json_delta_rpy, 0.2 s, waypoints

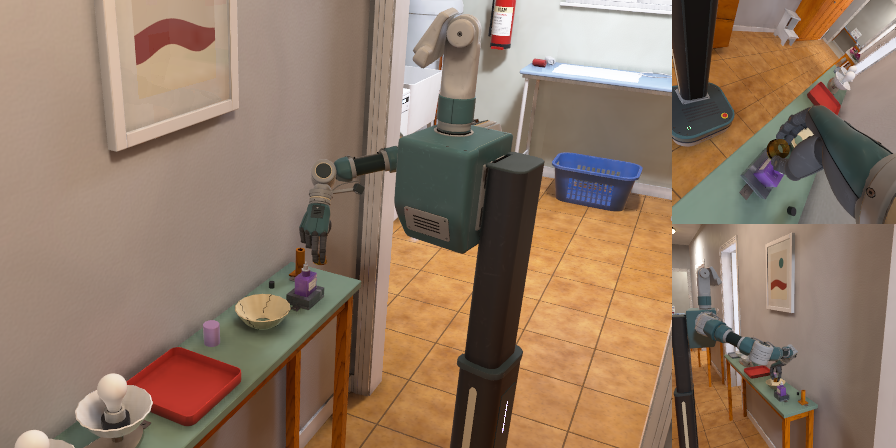R 458 -84 949, -1 1 -100, -49 87 1, 25, tips 15 26 124, 24 65 125, 6 66 125, -10 43 56, -22 42 51. Base. Camera -619 1263 1787, 56 -73 -40, -78 -62 4

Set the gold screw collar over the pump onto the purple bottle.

{"arm": {"position": {"x": 5.4, "y": 8.8, "z": 6.5}, "rotation": {"roll": 0.1, "pitch": 0.1, "yaw": 9.0}, "grip": 0.10, "thumb": {"thumb_x": 1.0, "thumb_y": 16.0, "thumb_z": -4.0}, "index": {"index_x": -1.2, "index_y": -7.8, "index_z": -2.0}, "middle": {"middle_x": -0.2, "middle_y": -7.8, "middle_z": -2.7}, "ring": {"ring_x": -0.2, "ring_y": 0.3, "ring_z": -0.2}, "little": {"little_x": 0.4, "little_y": 0.0, "little_z": 0.0}}}
